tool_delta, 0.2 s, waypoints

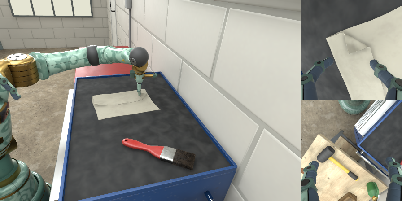R -245 167 233, 0 100 0, 49 0 87, 83, tips 0 -50 96, 0 49 97. L -27 373 702, 2 92 38, -6 38 -92, 47, tips 0 29 97, 0 -29 97. Camera 425, 2 52 85, 100 -4 0

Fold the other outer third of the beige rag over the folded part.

R500500500500500500500 L485498492487502489501t500500500i500499500
